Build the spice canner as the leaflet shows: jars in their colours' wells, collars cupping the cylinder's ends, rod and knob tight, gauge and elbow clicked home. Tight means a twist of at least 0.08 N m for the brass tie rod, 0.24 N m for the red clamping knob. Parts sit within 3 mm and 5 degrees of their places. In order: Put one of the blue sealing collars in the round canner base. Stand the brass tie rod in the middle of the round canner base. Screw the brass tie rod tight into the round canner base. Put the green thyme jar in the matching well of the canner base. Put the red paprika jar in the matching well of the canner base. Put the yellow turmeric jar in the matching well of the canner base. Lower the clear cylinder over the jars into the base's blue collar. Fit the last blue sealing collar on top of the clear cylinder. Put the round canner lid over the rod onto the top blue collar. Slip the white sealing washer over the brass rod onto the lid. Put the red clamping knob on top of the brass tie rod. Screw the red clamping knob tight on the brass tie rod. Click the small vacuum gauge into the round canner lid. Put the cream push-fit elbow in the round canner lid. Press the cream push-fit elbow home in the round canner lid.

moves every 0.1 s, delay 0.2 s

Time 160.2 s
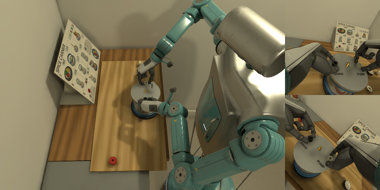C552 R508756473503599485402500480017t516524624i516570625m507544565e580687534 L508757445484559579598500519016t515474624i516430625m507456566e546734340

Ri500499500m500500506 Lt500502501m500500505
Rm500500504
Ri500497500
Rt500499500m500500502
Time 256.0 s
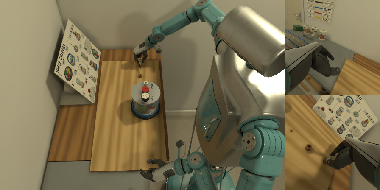C552 R501778534500600500400500499003t515533624i516559625m507544564e583688534 L507758360437558553564500577020t515477624i515429625m507457574e573722286

R511467463500501500500
R510469460500502500500
R508472458
R506475456499501500500
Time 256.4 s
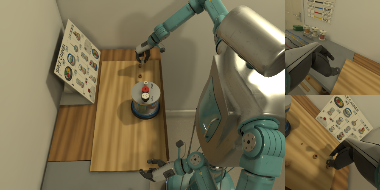C552 R505765519500600501400500500004t515533624i516559625m507545563e586675536 L507758360437557553564500577020t515477624i515429625m507457574e573722286

R505478455499501500500
R504480454
R503481452499501500500
R502481452
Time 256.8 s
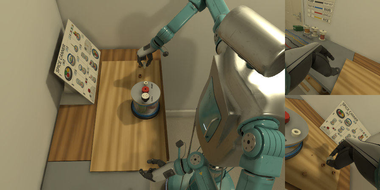C552 R507755501500600501400500502004t515533624i516559625m507545563e586673536 L507758360437558553564500577020t515477624i515429625m507457574e573722286

R503482452500501500500
R503482452e481542491
R502487460500501500500
R501499474
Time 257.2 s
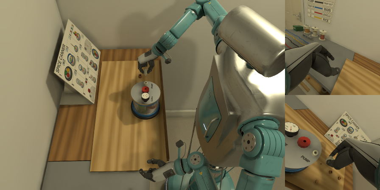C552 R508747480499600500400499503004t515533624i516559625m507545563e581688534 L507758360437558553564500577020t515477624i515429625m507457574e573723286

R501506487500501499500
R501506495
hold
R500501499
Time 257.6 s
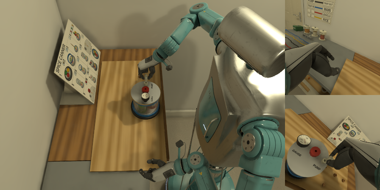C552 R508747473500600500400500505004t515533624i516559625m507545563e576697531 L507758360437558553564500577020t515477624i515429625m507457574e573723286

hold
hold
hold
R500501500500502500500
R499501500500504500500
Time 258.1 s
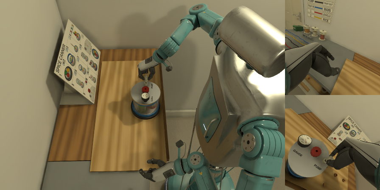C552 R508748472500600500400500505004t515533624i516559625m507545563e576697531 L507758360437558553564500577020t515477624i515429625m507457574e573723286

R499503500500504500500
R500505500
R501506500
R500506500
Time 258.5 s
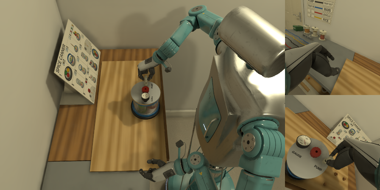C552 R508749472500600500400500509004t515533624i516559625m507545563e575699530 L507758360437558553564500577020t515477624i515429625m507457574e573723286

R500506500
R500506500
hold
hold
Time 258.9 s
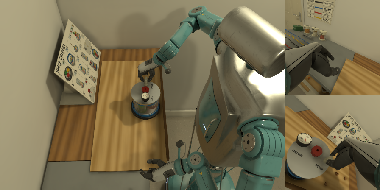C552 R508751472500600500400500509004t515533623i516559625m507545563e576700530 L507758360438558553564500577020t515477624i515429625m507457574e573723286

hold
Rt501507498i501493498
Rt501500500i500499500
Rt500499500i500501500
Rt500498500i500501500
